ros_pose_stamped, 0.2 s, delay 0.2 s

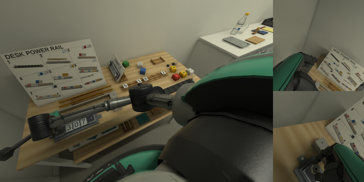R 422 171 40, 1 0 -100, 95 30 1, 4, tips 5 35 125, 24 62 126, 7 45 70, -10 42 62, -22 41 56. L 382 328 486, 34 -75 -57, -79 -55 25, 96, tips 15 12 123, 21 -106 124, 4 -106 125, -13 -107 122, -28 -104 102. Base. Head -34 49. Camera 83 -44 538, 51 -37 -78, -57 -82 2
right_pose: {position: {x: 0.4220, y: 0.1708, z: 0.0399}, orientation: {x: 0.590, y: 0.807, z: 0.002, w: 0.004}}
right_gripper: {position: 0.0038}
right_thumb: {thumb_x: 0.0055, thumb_y: 0.0347, thumb_z: 0.1248}
right_index: {index_x: 0.0244, index_y: 0.0618, index_z: 0.1259}
right_middle: {middle_x: 0.0068, middle_y: 0.0450, middle_z: 0.0699}
right_ring: {ring_x: -0.0096, ring_y: 0.0415, ring_z: 0.0619}
right_little: {little_x: -0.0218, little_y: 0.0409, little_z: 0.0559}
left_pose: {position: {x: 0.3825, y: 0.3284, z: 0.4856}, orientation: {x: 0.811, y: -0.357, z: 0.345, w: 0.309}}
left_gripper: {position: 0.0960}
left_thumb: {thumb_x: 0.0150, thumb_y: 0.0120, thumb_z: 0.1231}
left_index: {index_x: 0.0211, index_y: -0.1056, index_z: 0.1242}
left_middle: {middle_x: 0.0040, middle_y: -0.1062, middle_z: 0.1253}
left_ring: {ring_x: -0.0126, ring_y: -0.1069, ring_z: 0.1215}
left_little: {little_x: -0.0281, little_y: -0.1044, little_z: 0.1022}
base: {forward: 0.0000, left: 0.0000, turn_left: 0.000}
head: {pan: -0.601, tilt: 0.853}

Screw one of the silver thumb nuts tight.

right_pose: {position: {x: 0.4210, y: 0.1711, z: 0.0398}, orientation: {x: 0.590, y: 0.807, z: 0.001, w: 0.004}}
right_gripper: {position: 0.0003}
right_thumb: {thumb_x: 0.0178, thumb_y: 0.0446, thumb_z: 0.1206}
right_index: {index_x: 0.0178, index_y: 0.0514, index_z: 0.1217}
right_middle: {middle_x: 0.0068, middle_y: 0.0450, middle_z: 0.0690}
right_ring: {ring_x: -0.0096, ring_y: 0.0415, ring_z: 0.0612}
right_little: {little_x: -0.0216, little_y: 0.0409, little_z: 0.0560}
left_pose: {position: {x: 0.3820, y: 0.3285, z: 0.4857}, orientation: {x: 0.811, y: -0.357, z: 0.345, w: 0.309}}
base: {forward: -0.0001, left: 0.0000, turn_left: 0.000}
